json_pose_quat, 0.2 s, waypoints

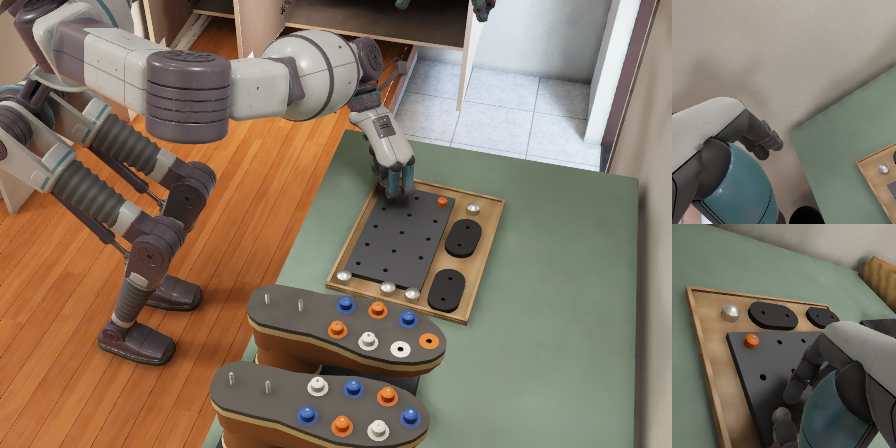R 713 -169 27, 1 0 -100, 65 -76 0, 9, tips 24 38 133, 26 79 135, 9 55 92. L 760 -24 346, 0 0 -100, -100 0 0, 119, tips 22 14 152, 30 -130 154, 6 -130 154. Base. Camera 921 -1332 1052, -19 70 -69, 97 26 0
{"right": {"position": [0.713, -0.169, 0.027], "rotation": [0.000, 0.938, 0.346, 0.004], "gripper": 0.009, "thumb": [0.024, 0.038, 0.133], "index": [0.026, 0.079, 0.135], "middle": [0.009, 0.055, 0.092]}, "left": {"position": [0.760, -0.024, 0.346], "rotation": [0.000, 0.707, -0.707, -0.001], "gripper": 0.119, "thumb": [0.022, 0.014, 0.152], "index": [0.030, -0.130, 0.154], "middle": [0.006, -0.130, 0.154]}, "base": [0.000, 0.000, 0.000]}

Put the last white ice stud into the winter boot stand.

{"right": {"position": [0.713, -0.170, 0.019], "rotation": [0.001, 0.940, 0.342, 0.005], "gripper": 0.003, "thumb": [0.024, 0.041, 0.133], "index": [0.027, 0.074, 0.135]}}
